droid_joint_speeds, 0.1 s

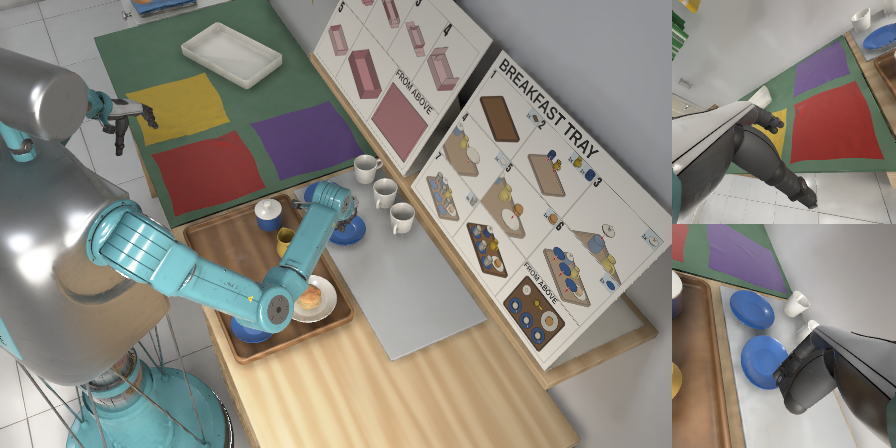R joints 28 26 -12 85 29 -71 -1, 546 -306 74, -8 -2 -100, 98 17 -9, 0, tips 21 44 80, 17 48 125, 6 44 75. L joints 16 21 -13 136 13 -105 24, 413 219 201, 0 0 -100, -100 0 0, 96, tips 15 12 123, 21 -106 124, 4 -106 125. Torso joints 362. Base. Camera -337 -915 1392, 52 37 -77, 57 -82 -1

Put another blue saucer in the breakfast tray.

[0.23, -0.14, -0.10, -0.34, -0.04, 0.04, -0.04, 1.00, 0.000, 0.000, 0.000, 0.000, 0.000, 0.000, 0.000, 0.000, 0.000, 0.00, 0.00, 0.00, -0.01, 0.00, 0.00, 0.00, 0.00, 0.000, 0.000, 0.000, 0.000, 0.000, 0.000, 0.000, 0.000, 0.000, 0.000, 0.000, 0.000, 0.00]
